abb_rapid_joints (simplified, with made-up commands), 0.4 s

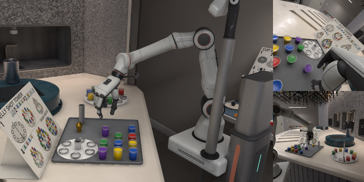R joints -38 9 109 26 54 -92, 412 424 112, 0 -1 -100, -1 100 -1, 30, tips 21 31 176, 22 103 178, 9 61 105, -14 57 94, -30 56 84. Torso joints 455. Camera -687 1247 719, 69 -64 -33, -66 -74 6
MoveAbsJ [-38.0,8.7,108.6,26.4,54.1,-91.6], v10, fine, tool0;
g_MoveTo 29.6;
Set_thumb [21.1,31.0,176.4];
Set_index [21.6,102.5,177.9];
Set_middle [8.8,61.2,104.7];
Set_ring [-13.9,56.9,94.1];
Set_little [-29.8,55.6,84.3];
Set_torso [454.5];

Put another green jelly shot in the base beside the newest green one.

MoveAbsJ [-49.7,7.9,110.8,28.1,46.4,-82.0], v300, fine, tool0;
Set_thumb [21.3,30.7,176.5];
Set_index [21.4,101.3,177.8];
Set_middle [8.7,61.4,105.1];
Set_ring [-13.9,56.9,93.7];
Set_little [-29.9,55.3,84.0];
